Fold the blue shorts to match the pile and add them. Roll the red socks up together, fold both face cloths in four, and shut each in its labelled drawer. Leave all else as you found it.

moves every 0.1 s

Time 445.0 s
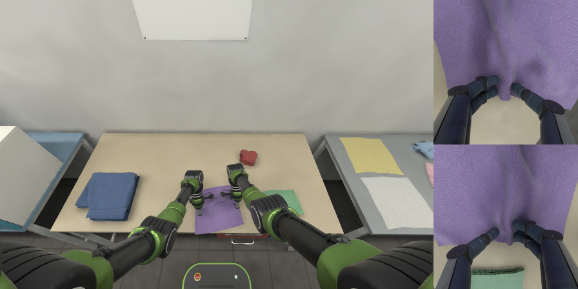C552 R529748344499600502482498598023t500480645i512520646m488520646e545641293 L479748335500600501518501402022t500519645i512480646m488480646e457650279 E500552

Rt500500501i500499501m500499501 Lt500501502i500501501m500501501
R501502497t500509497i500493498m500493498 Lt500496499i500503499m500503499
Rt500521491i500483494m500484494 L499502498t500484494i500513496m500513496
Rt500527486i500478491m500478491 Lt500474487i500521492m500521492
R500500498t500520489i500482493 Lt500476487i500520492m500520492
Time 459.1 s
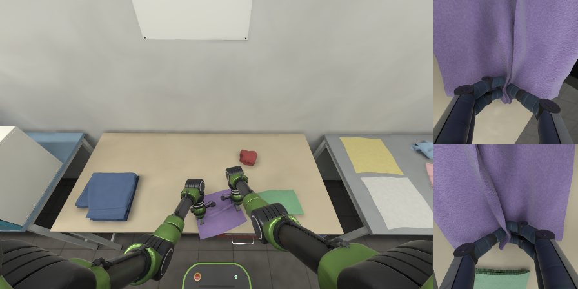C552 R529749339500600501477499597000t500493642i512507644m488508644e545645287 L482749323499600501523501403001t500509641i512491643m488490644e455654266 E500552

Lt500481490i500516493
L500501499m500517493
L500502499i500516493
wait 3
Lt500481490i500515493m500516493
L500502498t500480490i500516493m500517493
Lt500480489m500517492
hold
hold
R500495499502499501500 L500497499502499500500
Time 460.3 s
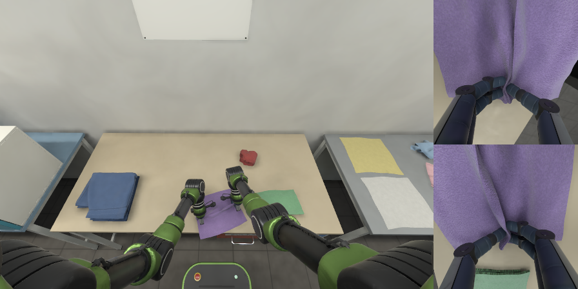C552 R529749339500600501477499597000t500493642i512507644m488508644e545645287 L482749323499600501523501403001t500509641i512492644m488490644e455654266 E500552

R500490499504498501500 L499492499504497501500
R501486499506497502500 L499488499506497501500
R501483499508497502500 L499483500508497502500m500518492
R501478499510499503500 L499477502510499503500
R501472500513502504500 L499471506513501504500i500517492
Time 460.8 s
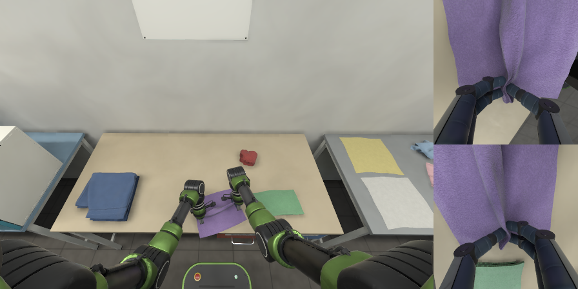C552 R529742340497599510474489596000t500493642i512508644m488508644e549650276 L481743324497599510526511404001t500509641i512492644m488491644e453656258 E500552

R501467501515504505500 L498467508515503504500
R502465501516504505500 L497466509516504504500t500479489
R501466502515505504500 L497467511515505504500
R501469503513506503500 L497469515513506504500
R500471505511507503500 L497471517511507503500m500519491
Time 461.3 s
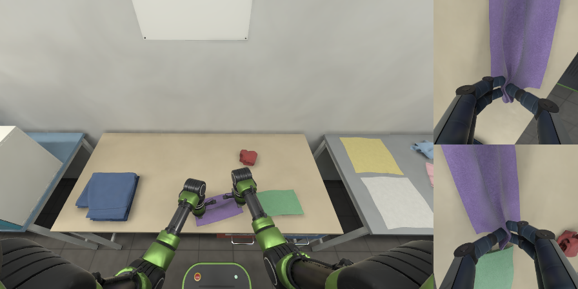C552 R530729342493595530482469593000t500493642i512508644m488508644e553655260 L480730329493595530519531407000t500508641i512491645m488490645e451657249 E500552

R500472506511507502500 L497472519511507503500i500518491
R500472507511507502500 L497472519510508502500
R500473507510507502500 L496473520510507502500
R500478511508507502500 L497478523508507502500
R499484515506507501500 L497484527506507501500
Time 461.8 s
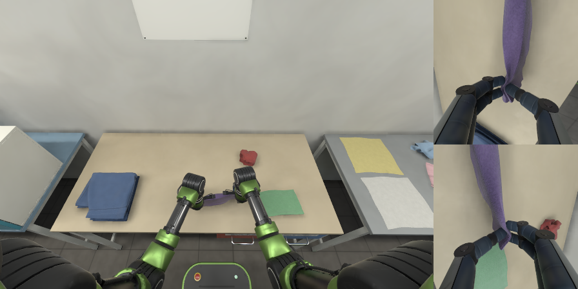C552 R530719346494590543492456590000t500493642i512508644m488508644e555656254 L479720338494590543509543410000t500508641i512491645m488490645e450657249 E500552

R499490518504507501500 L498489531505507501500
R499492521504507501500 L498492533504507501500
R499493521504508500500 L498493534504507501500
R499492521504507500500 L498493533504507501500
R499492520503507500500 L498492532504507500500
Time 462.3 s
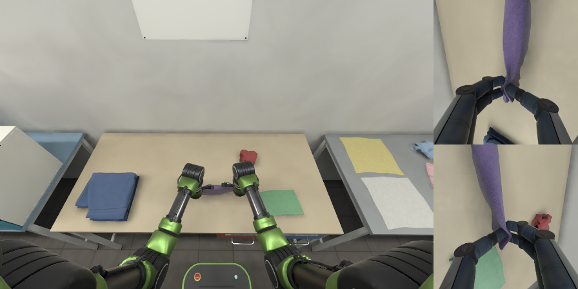C552 R529716354498588548501452588000t500493642i512507644m488508644e554656258 L478717351498588548500548412000t500508641i512491645m488490645e453656257 E500552

R500492519503507500500 L498492531503507500500
R500494513 L499494522502505500500
L499496513
hold
hold
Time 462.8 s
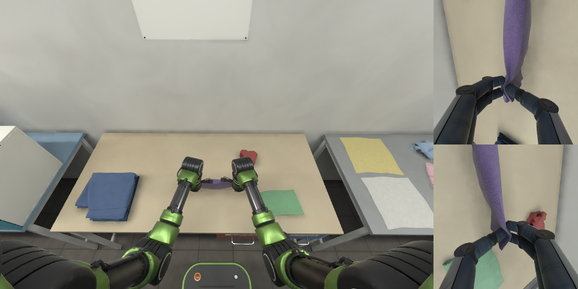C552 R529714358501587550506450587000t500493642i512507644m488508644e553655262 L478715359500587550495550413000t500508641i512491645m488490645e454655263 E500552

R500499499
hold
hold
hold
hold
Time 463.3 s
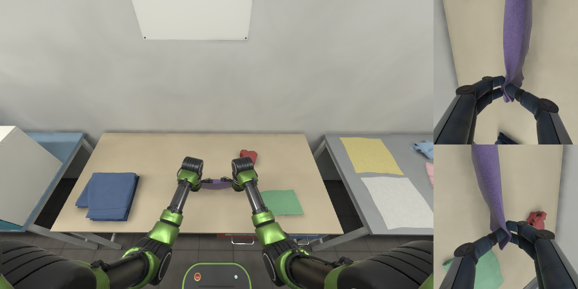C552 R529714358501587550505450586000t500493642i512507644m488508644e553655262 L478715359500587550495550413000t500508641i512491645m488490645e454655263 E500552

hold
hold
hold
hold
hold
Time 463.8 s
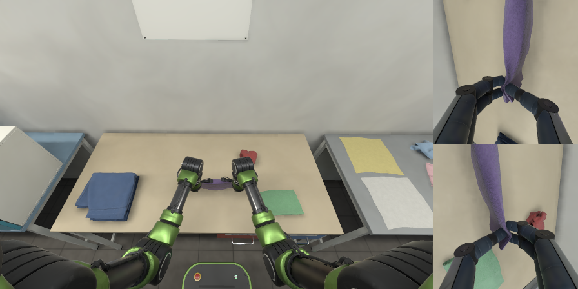C552 R529714358501587550505450586000t500493642i512507644m488508644e553655262 L478715359500587550495550413000t500508641i512491645m488490645e454655263 E500552

hold
hold
hold
hold
hold
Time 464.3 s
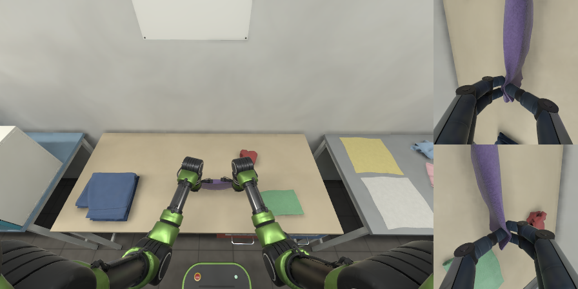C552 R529714358501587550505450586000t500493642i512507644m488508644e553655262 L478715359500587550495550413000t500508641i512491645m488490645e454655263 E500552

hold
hold
hold
hold
hold
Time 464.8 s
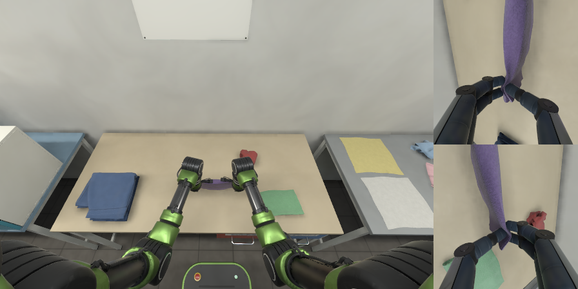C552 R529714358501587550505450586000t500493642i512507644m488508644e553655262 L478715359500587550495550413000t500508641i512491645m488490645e454655263 E500552

hold
hold
hold
R500507493502500501500 L500507492502501500500
R500515487504500501500 L500514486504501500500
R501522481506500500500 L500520481506501501500
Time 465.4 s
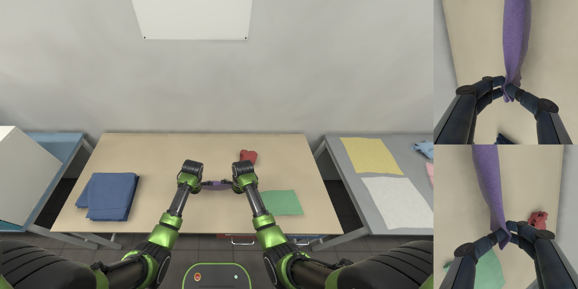C552 R529716357500586551506449586000t500493642i512507644m488508644e553655260 L478717357501586551495551414000t500508641i512491645m488490645e454655260 E500552

R501523479507500500500 L500521479507501501500
R501524476508500500500 L500523476508501500500
R500525474508500500500 L500524474509501500500
R500526472509500500500 L499525472509500500500
R500526471509500500500 L499526471509500500500i500519490m500520490
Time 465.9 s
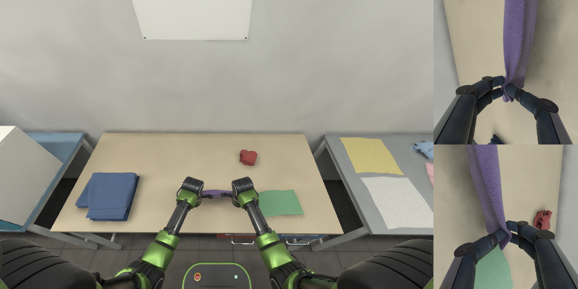C552 R529726348500580560506440580000t500493642i512507644m488508644e557657248 L478726349500580560494560420000t500507641i512490645m488490645e450657249 E500552

R500526470510500500500 L500526471509500500500
R500526470510500501500 L500526471510500500500
R500525470510500501500 L500524470510500500500
R500523470510500500500 L499523470510500500500
R500522471510500500500 L499522470510501499500
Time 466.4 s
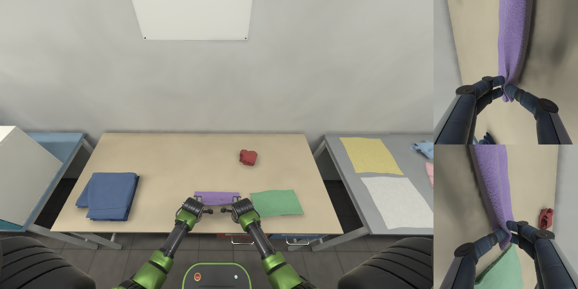C552 R529737336501571571506429570000t500493642i512507644m488508644e561657235 L478737337500571571494571429000t500507641i512490645m488490645e445657237 E500552

R500521471509500500500 L499522470510501499500
R500522470509500500500 L499522470510501499500
R500520471509500500500 L500520472509500500500
R500514479 L500515479506500500500
R500508488504500501500 Li500520490
